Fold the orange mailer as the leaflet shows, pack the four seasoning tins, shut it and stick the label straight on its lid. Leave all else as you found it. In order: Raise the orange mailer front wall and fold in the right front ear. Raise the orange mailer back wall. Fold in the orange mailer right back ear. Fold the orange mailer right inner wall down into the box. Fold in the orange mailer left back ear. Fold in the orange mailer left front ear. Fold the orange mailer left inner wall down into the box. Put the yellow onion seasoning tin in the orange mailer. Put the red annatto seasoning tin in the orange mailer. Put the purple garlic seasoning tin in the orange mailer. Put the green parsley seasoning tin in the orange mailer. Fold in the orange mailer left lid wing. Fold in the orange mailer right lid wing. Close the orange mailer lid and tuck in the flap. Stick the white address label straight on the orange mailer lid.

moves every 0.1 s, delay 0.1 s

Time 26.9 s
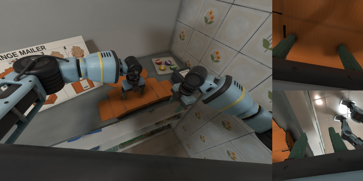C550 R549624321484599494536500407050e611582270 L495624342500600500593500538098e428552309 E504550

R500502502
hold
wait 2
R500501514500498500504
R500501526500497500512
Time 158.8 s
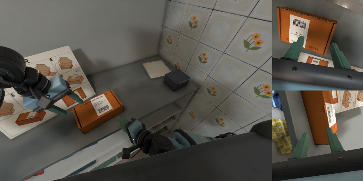C548 R478613301428533561481406529041e594610272 L438585303521597514420525445060e368558251 E488548

hold
hold
hold
hold
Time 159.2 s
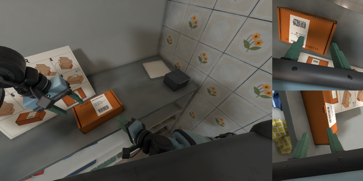C548 R478613301428533561481406528041e594610272 L438585303521597514420525445060e369558252 E488548

hold
hold
hold
hold
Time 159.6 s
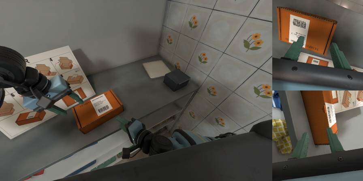C548 R478613301428533561481406529041e594610272 L438585303521597514420525445060e369558252 E488548

done
